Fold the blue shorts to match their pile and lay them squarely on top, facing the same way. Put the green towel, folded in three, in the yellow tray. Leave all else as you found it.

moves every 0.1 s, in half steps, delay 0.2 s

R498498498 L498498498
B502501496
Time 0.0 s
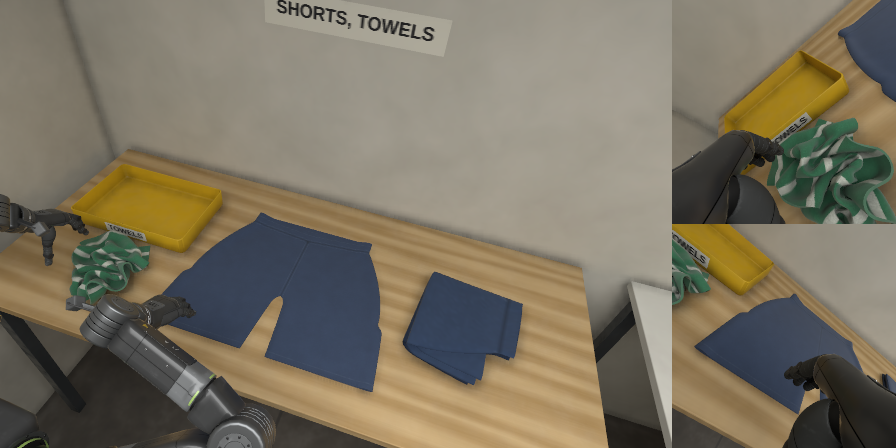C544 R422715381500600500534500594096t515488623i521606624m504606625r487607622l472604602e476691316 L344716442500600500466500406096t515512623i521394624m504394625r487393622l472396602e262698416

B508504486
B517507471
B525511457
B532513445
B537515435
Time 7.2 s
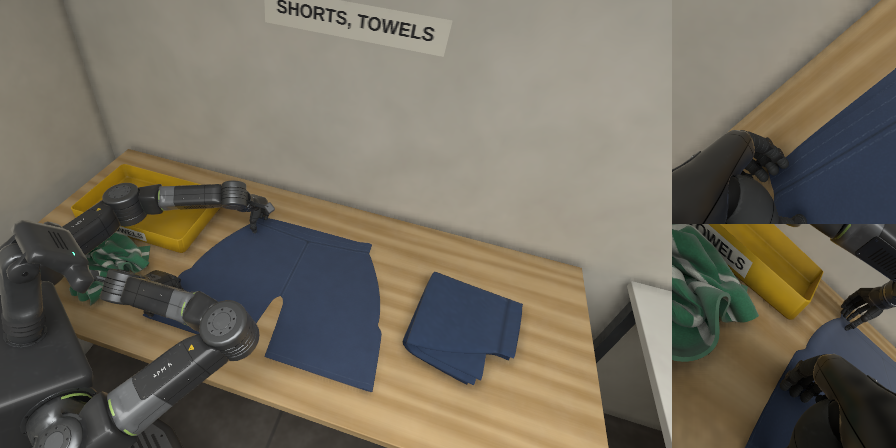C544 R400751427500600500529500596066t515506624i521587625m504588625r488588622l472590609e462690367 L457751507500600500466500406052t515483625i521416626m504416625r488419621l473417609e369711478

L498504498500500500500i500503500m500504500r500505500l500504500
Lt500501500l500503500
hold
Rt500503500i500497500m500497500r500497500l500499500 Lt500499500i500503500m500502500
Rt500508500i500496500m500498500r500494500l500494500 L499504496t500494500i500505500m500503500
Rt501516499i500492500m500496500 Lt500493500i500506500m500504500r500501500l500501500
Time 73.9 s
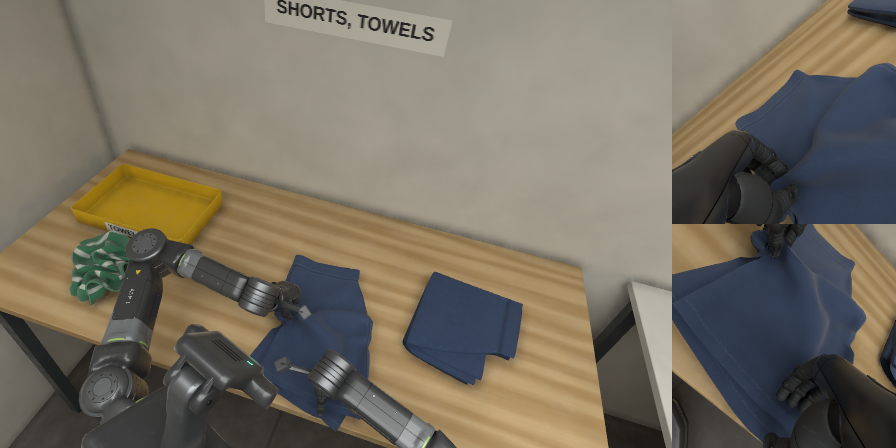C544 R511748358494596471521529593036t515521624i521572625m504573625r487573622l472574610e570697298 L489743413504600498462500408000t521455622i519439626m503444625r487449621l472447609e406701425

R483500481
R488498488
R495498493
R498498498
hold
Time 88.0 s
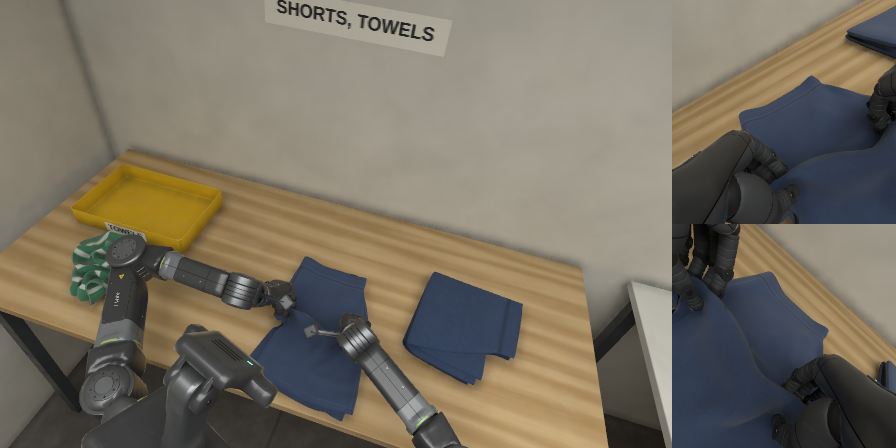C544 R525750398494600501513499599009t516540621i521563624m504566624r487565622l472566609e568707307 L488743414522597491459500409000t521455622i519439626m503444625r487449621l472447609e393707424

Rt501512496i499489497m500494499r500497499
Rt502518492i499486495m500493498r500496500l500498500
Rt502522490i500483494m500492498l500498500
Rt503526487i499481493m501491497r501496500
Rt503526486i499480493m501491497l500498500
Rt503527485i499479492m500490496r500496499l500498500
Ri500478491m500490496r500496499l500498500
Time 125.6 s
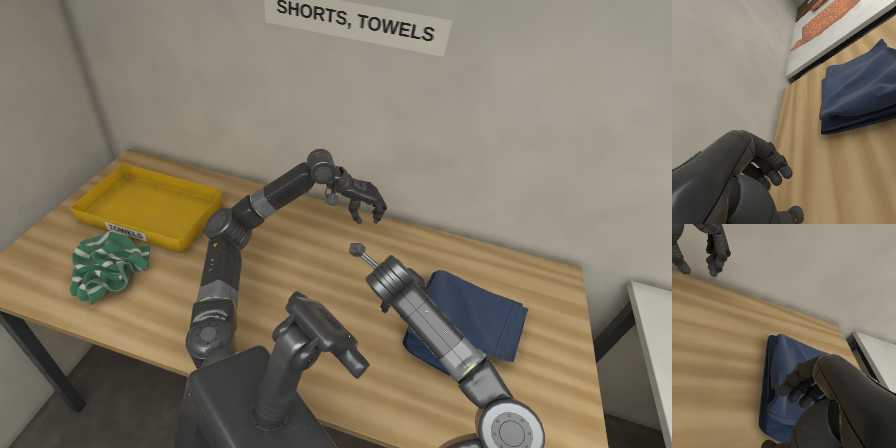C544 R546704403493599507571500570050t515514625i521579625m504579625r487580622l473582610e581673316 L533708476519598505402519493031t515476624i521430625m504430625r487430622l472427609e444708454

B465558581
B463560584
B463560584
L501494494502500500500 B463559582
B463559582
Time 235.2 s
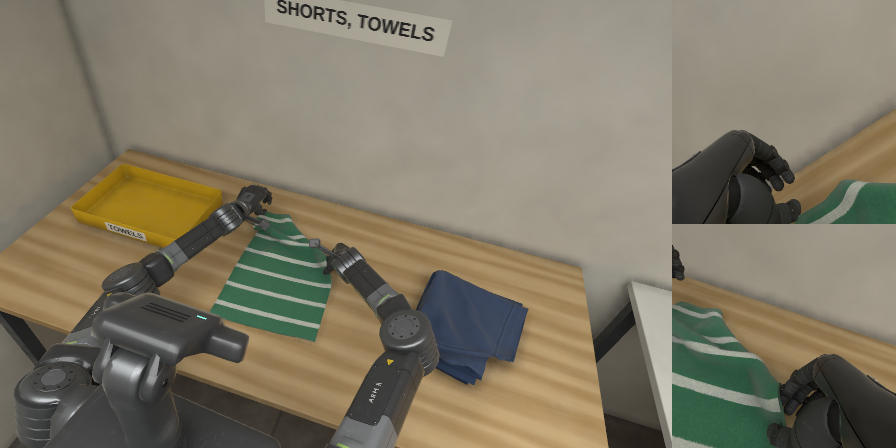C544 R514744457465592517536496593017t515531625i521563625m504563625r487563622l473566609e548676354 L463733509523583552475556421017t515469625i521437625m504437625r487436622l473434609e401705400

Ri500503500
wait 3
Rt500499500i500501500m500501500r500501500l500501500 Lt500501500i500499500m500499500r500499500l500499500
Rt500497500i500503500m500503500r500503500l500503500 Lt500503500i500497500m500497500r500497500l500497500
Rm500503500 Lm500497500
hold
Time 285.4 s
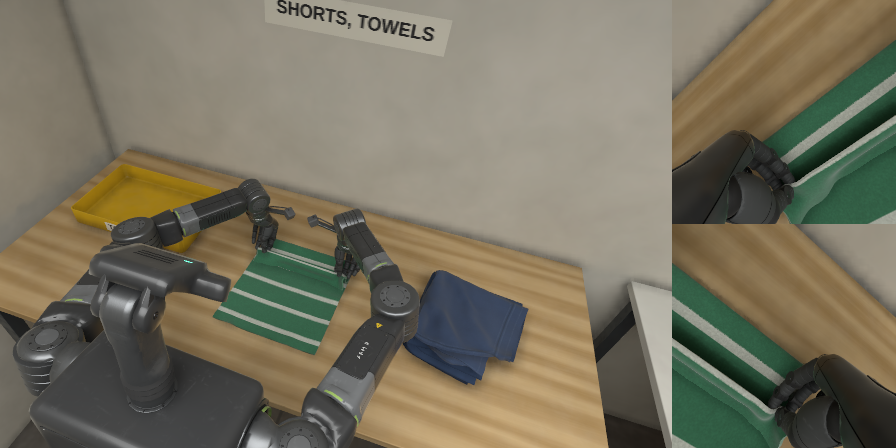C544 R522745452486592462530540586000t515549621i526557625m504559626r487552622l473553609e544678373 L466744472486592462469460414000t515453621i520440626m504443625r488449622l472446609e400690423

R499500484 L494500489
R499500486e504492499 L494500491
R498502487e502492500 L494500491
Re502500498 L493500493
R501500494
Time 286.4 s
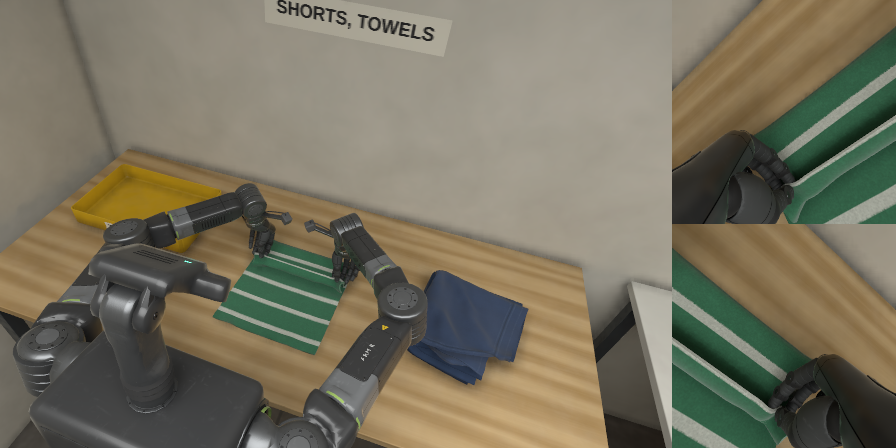C544 R521745448487591462530541586000t515549621i526557625m504559626r487552622l473553609e547677371 L464745468486591462469459414000t515453621i520440626m504443625r488449622l472446609e396692423

R507482507489500502500 L502480511491500504500
R505484507491500503500 L501482508491500503500
R503484505491500503500 L501482508491500503500
R504484503491500503500 L499482508493500503500
R504484503491500503500 L499484506493500503500
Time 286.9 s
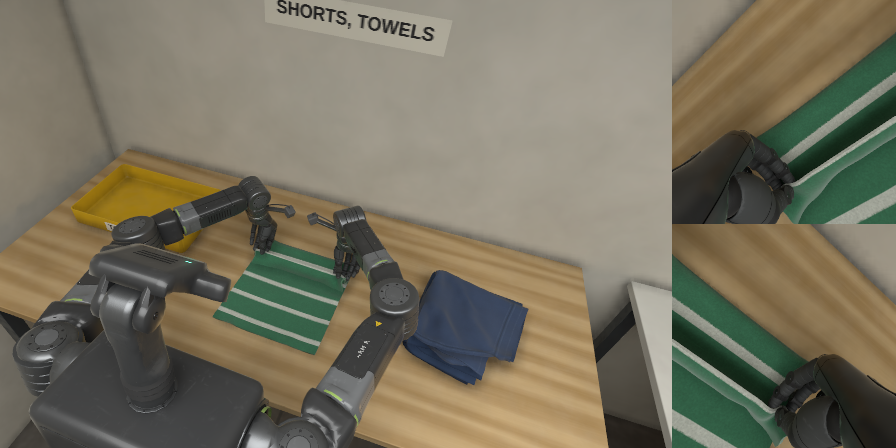C544 R521742449485589456530547583000t515549621i526557625m504559626r487552622l473553609e542677374 L465742469484588456470453417000t515453621i520440626m504443625r488449622l472446609e402689423

R504488503493500503500 L499488504493500503500
R502492500496500501500 L498492502495500503500
R502496498
R503502496 L498500500
R501508496500500500500 L496506499
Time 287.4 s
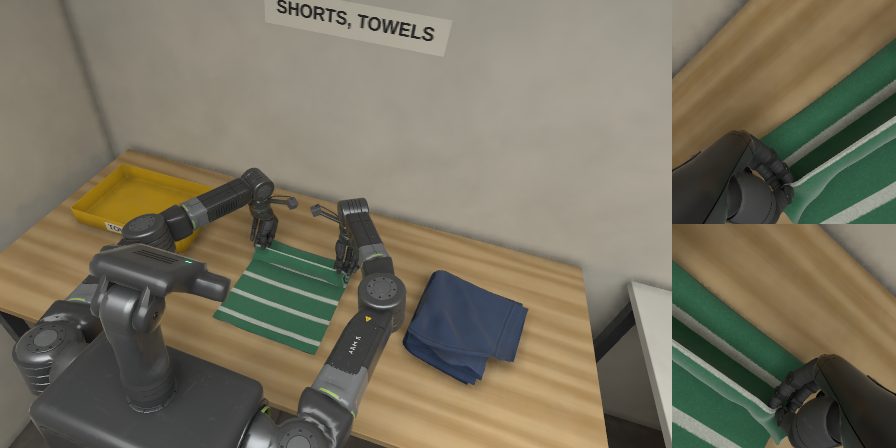C544 R522739451482585450529553580000t515549621i526557625m504559626r487552622l473553609e537677377 L466739471482585450471447420000t515453621i520440626m504443625r488449622l472446609e408687422

R501512494 L496512499
R501514496 L496514499
R503512496502500498500 L498512500502500500500
R502512500504500499500 L498512502504500499500
R504510503509500497500 L499510504509500497500
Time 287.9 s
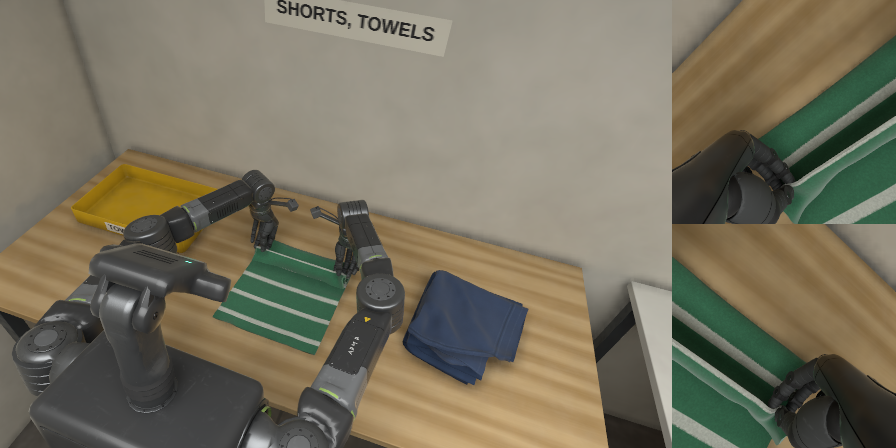C544 R522742450482585450529553580000t515549621i526557625m504559626r487552622l473553609e536678377 L466742471482585450471447420000t515453621i520440626m504443625r488449622l472446609e408688422

R504510503513500494500 L499510506513498496500
R506508503516500493500 L499508508517500495500
R506506503517500495500 L499506506518500493500e471504503
R504506501519500493500 L497504504519500493500
R502504498519500493500e528488483 L498504502521500494500
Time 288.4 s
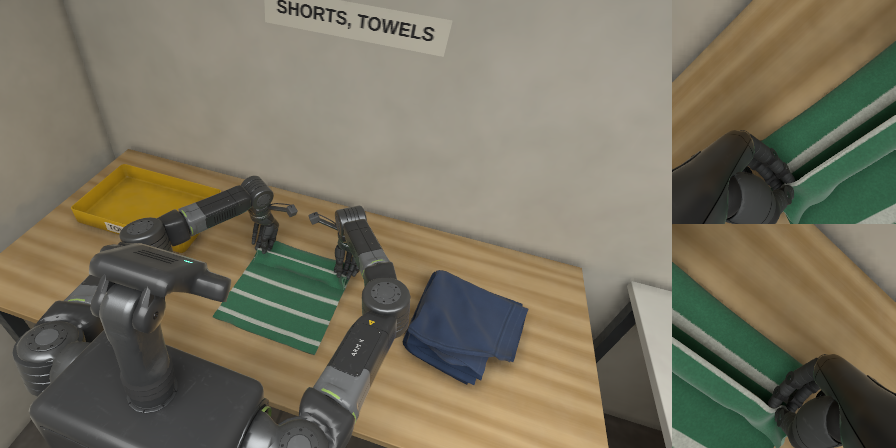C544 R523745452486590458530544585000t515549621i526557625m504559626r487552622l473553609e541679375 L466745473485590459470456416000t515453621i520440626m504443625r488449622l472446609e403690423

R502504498522500492500 L496504499522500492500
R502502498524500492500 L496502499522498492500
L496500499515498495500
R503498496506500499500 L498500500
hold
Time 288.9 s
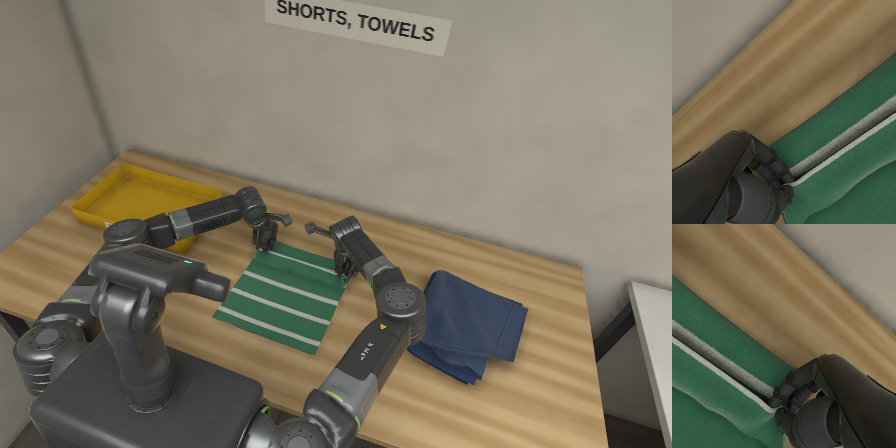C544 R523747454492597475532526591000t515549621i526557625m504559626r487552622l473553609e548677370 L467747474491596475468474409000t515453621i520440626m504443625r488449622l472446609e394692423

hold
hold
R501498494507502497500i493480491 L496498499506500499500t506471483
R501500494511502496500t504519489i494484493m501489495r500501500l500501500 L496498497513500496500t504479489i500519493m501509496r500499500l500499500
R501500494513500494500t501502499i494493497m500494498r500504500l500504500 L496498497515500495500t502496498i500510497m501504498r500496500l500496500
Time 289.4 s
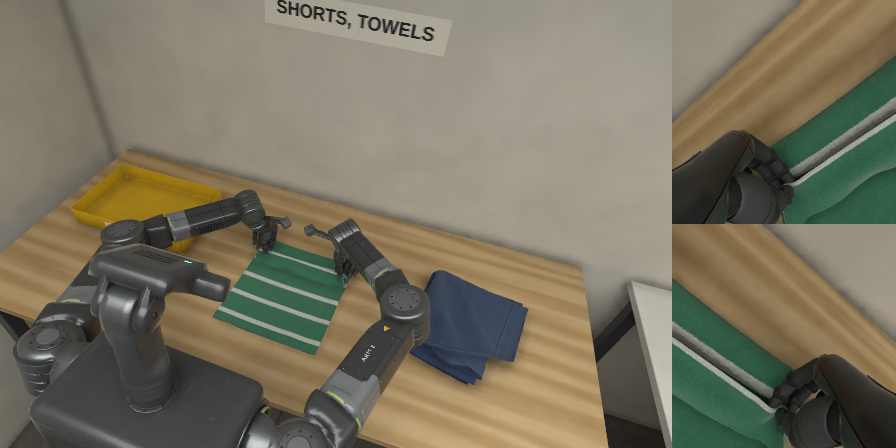C544 R523747454492597477532525591000t515549621i527557625m504559626r487552622l473553609e548677370 L467747474492597476468475409000t515453621i520440626m504443625r488449622l472446609e393693423

R499498494513500496500t500488503i494500500m500499499r500507500l500505500 L496498497513500496500t500510502i500502499m500499499r500493500l500494500
R501498494513500496500t501485504i497502500m500500499l500506500 L496498497511500496500t499512502i499501499m500498499r500493500l500494500
R501500494511500496500t502486504i497500500 L498498498511500496500t500512503i499501499r500496500
R497498495511500496500t501489502i497504500m500503500r500504500l500505500 L499498496511500496500t500511502i500498500m500497501r500496500l500496500
R495496495509500497500t500497500i499502500m500502500r500502500l500503500 L501498494509500496500t500505500i500497500m500497500r500496500l500496500
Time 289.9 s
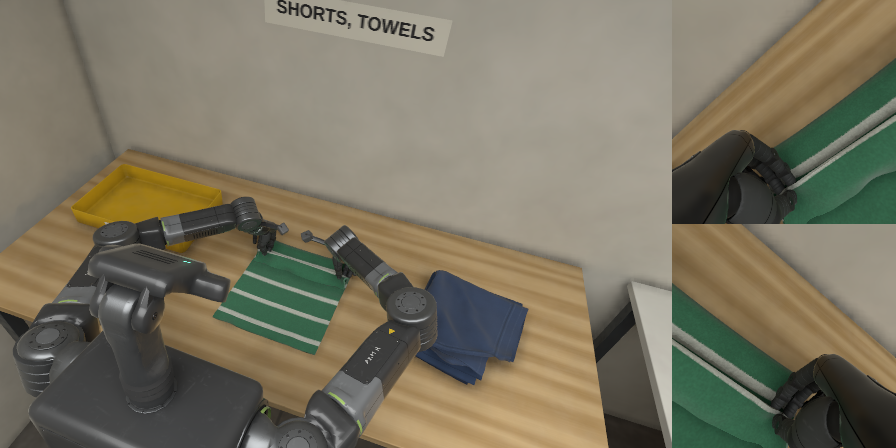C544 R523747454496599487534514593004t515539624i522558626m504558625r487558622l473559609e551676367 L466747474495599486467485407004t515461623i521441625m504442625r488442622l472440609e389694422

R497498495509500497500t500498499i500504500m500504500r500504500l500504500 L499498496509500497500i500496500m500496500r500496500l500496500
R499498496509500497500t500501499i501501500m500502500r500502500l500501500 L499498496509500497500
R499498496509500497500t500497500i500504500m500504500r500504500l500504500 L499498496509500497500t500502500i500496500m500497500r500497500l500497500
R499498494507500497500t500498500i500502500m500502500l500502500 L499498496507500497500t500503500i500496500m500497500r500497500l500497500
R499498494506500499500t500496500i500505500m500504500r500504500l499505500 L499496496507500497500t500504500i500496500m500496500r500496500l500496500
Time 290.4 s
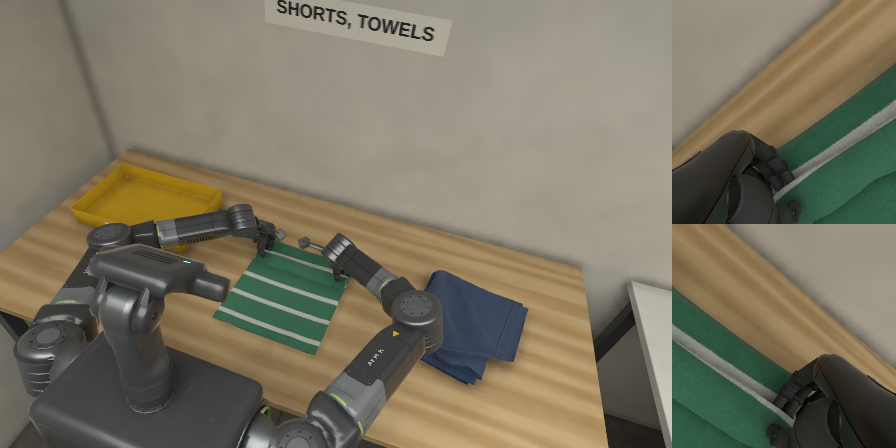C544 R523747453499600495534505594016t515531624i521562626m504562625r487563622l473564609e553676366 L466747474498600495467494406017t515470624i521437625m504437625r488437622l472435609e386695422

R499498496506500499500r500503500 L499496496507500497500
hold
hold
hold
hold
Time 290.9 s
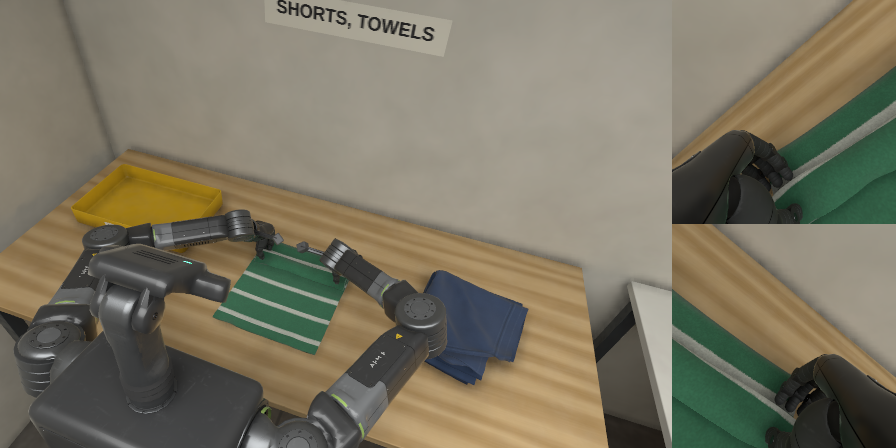C544 R523747453500600500534500594026t515527624i521567626m504567625r487568622l472570609e555676364 L466747473500600500467500406026t515474624i521433625m504432625r488432622l472430609e383696421

hold
hold
R500498500
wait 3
R498498498498500500500t500497500i500502500m500503500r500502500l500502500 L500498500498500502500t500502500i500498500m500498500r500498500l500498500
R500498500t500498500m500502500 Lt500504500i500496500m500496500r500496500l500496500
R500498502498500502500t500496500i500504500m500504500r500504500l500504500 L500498500498500502500
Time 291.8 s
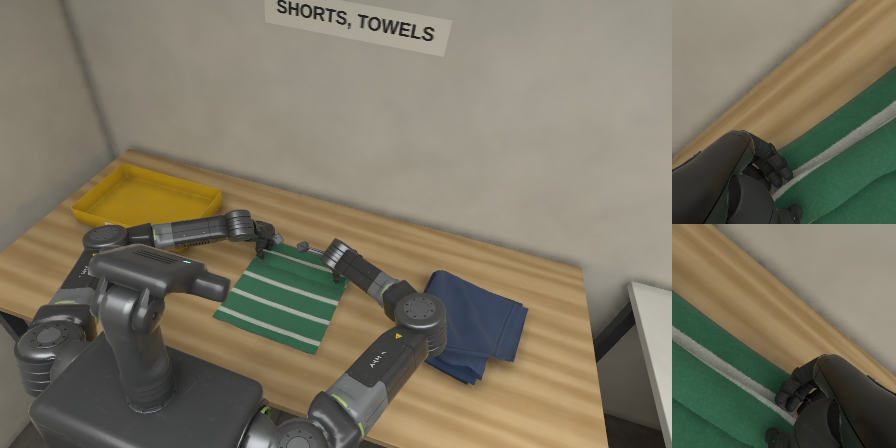C544 R523748453500600500534500594026t515526624i521567626m504567625r487568622l472570609e555676364 L466747473500600500467500406026t515474624i521432625m504432625r488432622l472430609e383696421

R500500500498500502500t500498500i500502500m500502500r500502500l500502500 L500500502t500503500i500497500m500497500r500497500l500497500
R500500500t500496500i500503500m500504500r500504500l500503500 L500500500498500500500t500503500i500498500m500498500r500498500l500497500
R500500500498500500500 L500500500498500500500i500498500
R498500498i500502500 L500500498r500499500
R498502498498500500500 L500502498e504494503
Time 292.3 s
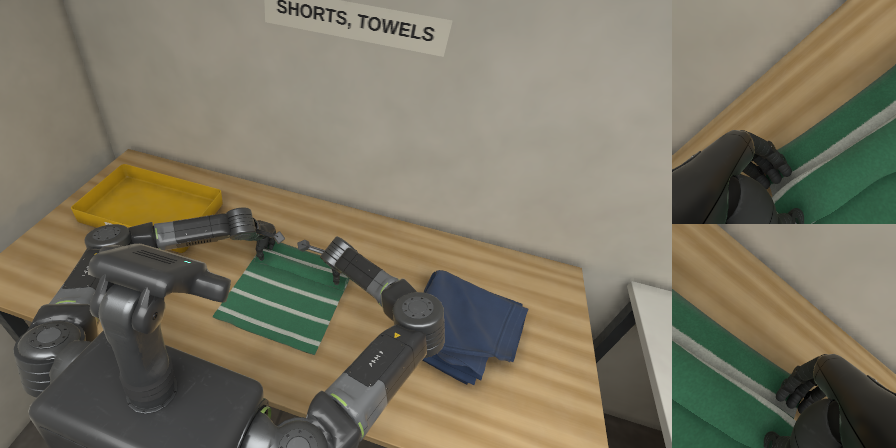C544 R523748454499600498534503594037t515521624i521572626m504573625r487573622l472575609e554677365 L466748474499600497467497406037t515479624i521427625m504427625r488427622l472424609e385696421

R500502498 L498504498498500502500
R500502498 L498502500
R500504498500500502500 L500504498
R500506498e495498503 L500504498
Re495496503
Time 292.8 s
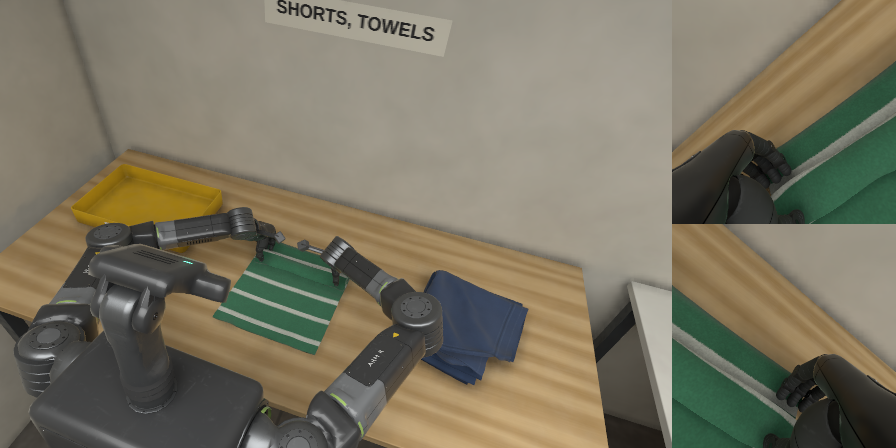C544 R523749453499600496534504594038t515520624i521573626m504574625r487574622l472575609e553677366 L466749474498600496467496406038t515480624i521427625m504427625r487426622l472424609e385695422

L498502498
Lm500499501
hold
Rt500498500i500503500m501502501r500502500l500503500 Lt500502501i500498501m500497501r500498500l500498500
R499502496500500498500t500497500 L499502496500500500500t500503501
R499502494502500498500t500497500i500504500m501503501 L499502494502500498500t500504500i500496500m501495500r500497500l500497500
R497502493t500495500i500505500m500505500r500502500l500502500 L497502493t501504500i500495500m501494500r500497500
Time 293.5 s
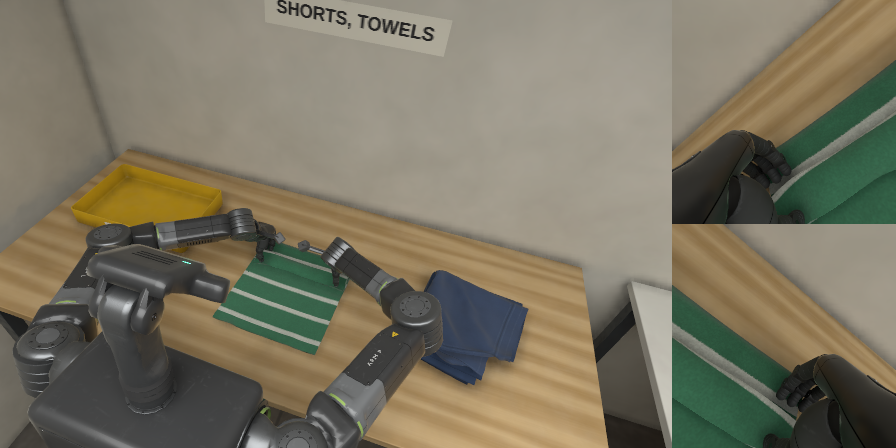C544 R523749453499600497534504594039t515520624i521574625m504574625r487575622l472577610e553676366 L466749474499600496467496406039t515481624i521426626m504427625r487425622l472423609e385695422

R497502493502500500500 L497502493502500498500i501497500r500499500l500499500
R497502493t501494500i500506500m500506500r500504500l500503500 L497502493t501505500i501494500m500493500r500497500l500497500
R499502494502500500500i500506499m500505500 L497502493502500500500t500505500
R499502494t500494500i500507499m500507500r500504500l500504500 L497502493t500507500i500493500m500493501r500496500l500496500
R497502491t500497500i500506500m500507500 L497502493t500506500i500494500m500494501r500497500
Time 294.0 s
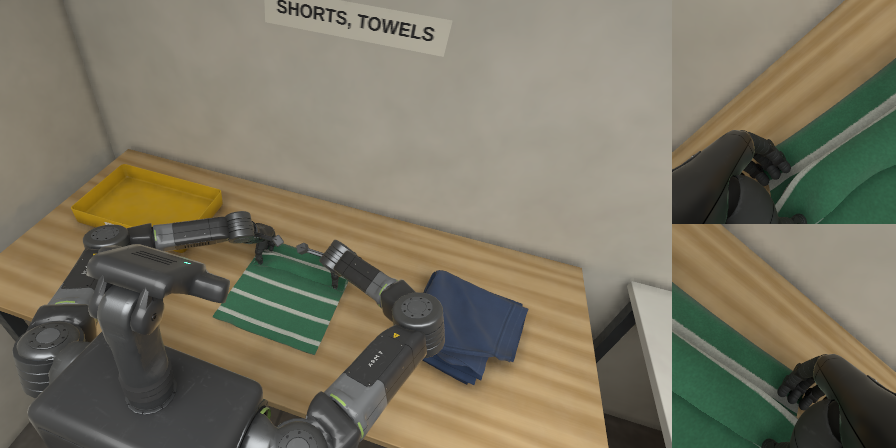C544 R523750452500600499534502594049t515515624i521578625m504578625r487578622l472580610e554676365 L466750473500600498467499406048t515484624i521422625m505421625r487422622l472420610e384696421

R497502491500500498500i500506500m500507500r500503500l500504500 L499502494500500500500t500507500i500493500m499493501r500496500l501497500
Rt500499500i500506500m500507500r500504500l500504500 L499502496t500506500i500493500m499493501r500496500l501497500
R499500496t500498500i500505500m500506501 L497502495500500500500t500505499i500494499m499493500l500497500
R499500494t500497500i500505500m500506501r500503500l501503500 L497502493t500502500i500494500m500493500r500496500l500496500
R499500494t500497500i500504500r500503500 L497502493500500500500t500499500i500495500
